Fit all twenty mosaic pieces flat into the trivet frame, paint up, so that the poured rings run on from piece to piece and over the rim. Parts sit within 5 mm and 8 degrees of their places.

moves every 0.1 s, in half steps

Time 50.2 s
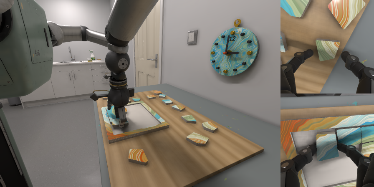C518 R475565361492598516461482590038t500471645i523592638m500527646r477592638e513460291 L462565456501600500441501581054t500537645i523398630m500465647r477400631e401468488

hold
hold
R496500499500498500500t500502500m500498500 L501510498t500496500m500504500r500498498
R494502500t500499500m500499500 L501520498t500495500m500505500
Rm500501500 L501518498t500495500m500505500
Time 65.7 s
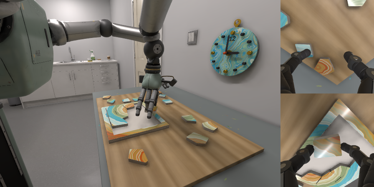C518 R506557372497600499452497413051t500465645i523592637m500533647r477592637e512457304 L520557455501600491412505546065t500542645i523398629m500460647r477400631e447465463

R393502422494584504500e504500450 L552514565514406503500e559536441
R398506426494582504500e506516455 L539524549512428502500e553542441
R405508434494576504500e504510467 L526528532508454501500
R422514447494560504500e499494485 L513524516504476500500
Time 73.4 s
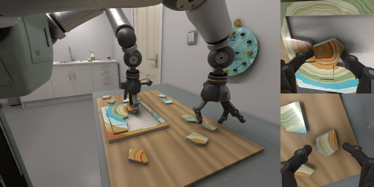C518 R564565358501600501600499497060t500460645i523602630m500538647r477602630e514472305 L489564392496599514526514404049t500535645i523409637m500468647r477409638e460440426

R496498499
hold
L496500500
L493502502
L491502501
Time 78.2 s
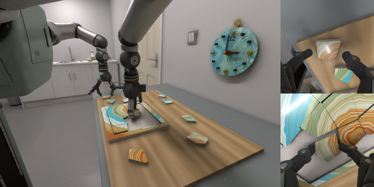C518 R489565379501599514511486598044t500468645i523591638m500529646r477591638e513465305 L442565448499600499600501494058t500539645i523400631m500463647r477399631e389463489

L500498496
hold
hold
R496500500501500498500t500503500m500496500 L499512497t500498500i500498498m500502500e508512501
R490502503501500496500t500501500m500499500 L501524498t500495500m500505500e509524504
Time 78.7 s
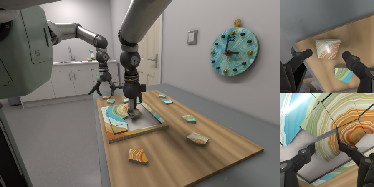C518 R489565380501599514511486598044t500468645i523591638m500529647r477591638e513465305 L442566448499600499600501494058t500539645i523400631m500463647r477399631e390464489

R490502503t500499500m500500499 L500520500e505524504
R496498500501500498500m500500499 L498506499500500500500t500495500m500505500e501514503
Rt500499500m500501500 Lt500495500m500506500e502506501
R499496497t500499500i500501500m500502500r500501500 L500498496t500495500m500506500
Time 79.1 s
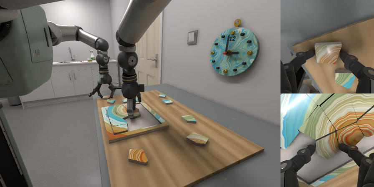C518 R488565380503599515511485598046t500467645i523591638m500530646r477591638e513465307 L442568448499600499600501494046t500533645i523400632m500469647r477399631e390467489

R498490493500494500500t500496500i500506496m500505500r500506496 Lt500495500m500506500
R501482487501484498500i500508494m500505500r500508494 Lt500499500m500502499
R503476471503462499500i500508494r500508494 L499490497t500497499i500499499m500506498r500501500
R504472456503438499500i500506495r500506495e499474440 L499478497i500501500r500502502e496502500
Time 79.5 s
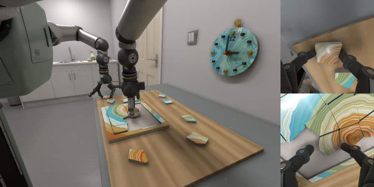C518 R488562377501599516496484599053t500464645i523598633m500535646r477598633e513463302 L442568448499600499600501494042t500532645i523401632m500472647r477400631e390467489

R505474442503418499500i500504497r500504497e497472430 L502464494500502500500t500496499i500501501m500506499r500503502
R506480434503404497500e494478425 L508458490502508501500i500501501r500501501
R507490432504400495500i500501499r500501499e493486429 L531458475502522501500
R507496432502398494500e492486437 L554464459504536501500r500500499
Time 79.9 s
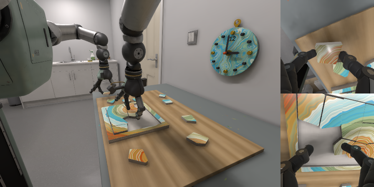C518 R489558364493598516435483574054t500463645i523602629m500535646r477602629e512458286 L445560446499600500599501486042t500532645i523403634m500472647r477404635e393464489

R508500430502396494500e490488449 L575478443503552503500
R507498432502396494500i500503497r500503497 L588490433505562504500i500501500r500501501
R506498434501398492500 L594496427505566504500r500504503
R506498434502400490500 L597498426503568503500
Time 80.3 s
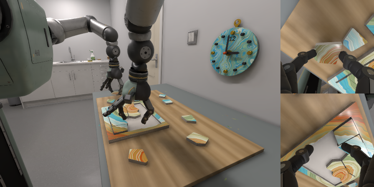C518 R491558350488599510401487507054t500463645i523600631m500535646r477600631e510455275 L464557432497600504584505446042t500532645i523405635m500472647r477405636e422455478

R504500433502400490500e486480469 L595500425503568503500i500504503r500502501e616480420
R502498432502398490500 L594500427503568503500r500502501e606482412
R502498434501398487500 L590500432503564503500
R504500435501398487500 L585504436503560503500
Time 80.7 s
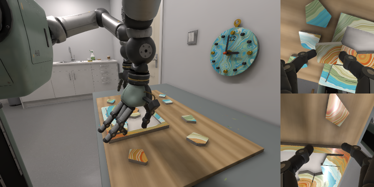C518 R493558335491600502423495437054t500463645i523600631m500535646r477601631e506451267 L485557417496600508547509412042t500532645i523408638m500472647r477409638e445451460

R505508438499404487500e491512462 L564510452503546503500
R503514443498412489500e494524459 L542514469502530501500
R499522457499434491500 L518514486500516500500
R499524474500458494500 L503510497
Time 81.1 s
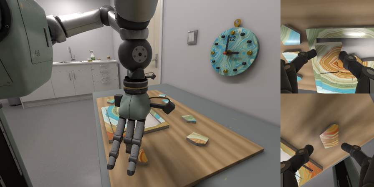C518 R494561323499600499475499403054t500463645i523601631m500535646r477601631e504455259 L495560409496599511523511403042t500532645i523409638m500472647r477409638e455452449

R498522489500478496500
R497516497 L497500503
hold
hold
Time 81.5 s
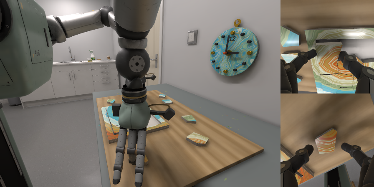C518 R494565321501600499484499401054t500463645i523601631m500535646r477601631e505457258 L495561409497599511523511403042t500532645i523409638m500472647r477409638e455453449

hold
R497500501
hold
L497498503
hold
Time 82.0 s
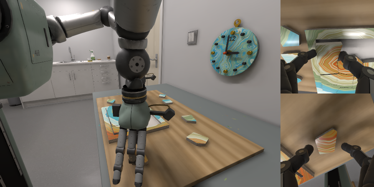C518 R494565321501600499484499401054t500463645i523601631m500535646r477601631e505457258 L495561409497599511523511403042t500532645i523409638m500472647r477409638e455453449

L497498503
hold
hold
L499506504488500498500
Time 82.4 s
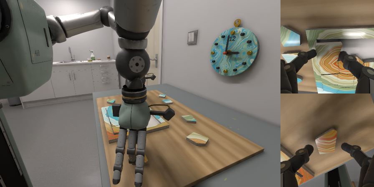C518 R494565321501600499484499401054t500463645i523601631m500535646r477601631e505457258 L495561409497599510522510403042t500532645i523409638m500472647r477409638e455453449

L499514508478500496500
L498514510482500495500
L496510505
R498498499 L496504499
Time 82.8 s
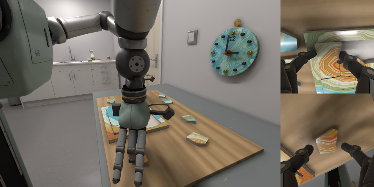C518 R494565321501600499484499401054t500463645i523601631m500535646r477601631e505457258 L495564411499600500523500403042t500532645i523409638m500472647r477409638e450456457

hold
L496500499
L491500501
hold
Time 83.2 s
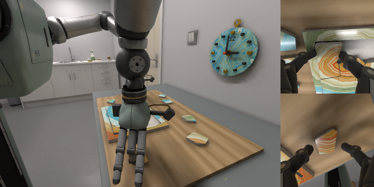C518 R494565321501600499484499401054t500463645i523601631m500535646r477601631e505457258 L495564410499600500523500403042t500532645i523409638m500472647r477409638e450456457

hold
L499498497506500502500
L499500497512500502500
L500502496514500503500
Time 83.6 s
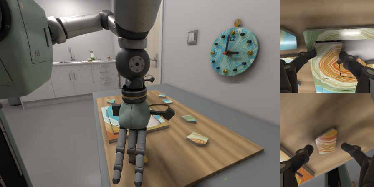C518 R494565321501600499484499401054t500463645i523601631m500535646r477601631e505457258 L495565410498600505523506403042t500532645i523409638m500472647r477409638e452456454

L500502496512500502500
L498500499508500501500
hold
L497498501
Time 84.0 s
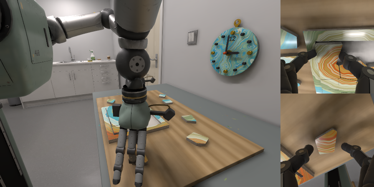C518 R494565321501600499484499401054t500463645i523601631m500535646r477601631e505457258 L495565410497599510523510403042t500532645i523409638m500472647r477409638e455455450

hold
Lt500497499m500504499
L498500499t500499500m500501500
L498500499500502500500t500501500m500499500
L497500501
